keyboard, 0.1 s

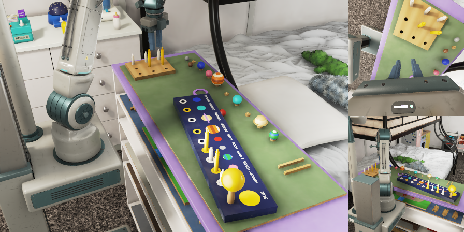R -78 584 1376, -1 100 0, 63 1 78, 29. Base. Camera 754, -1 56 83, 100 1 0

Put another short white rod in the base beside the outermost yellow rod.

> a8 f1 w22 q1
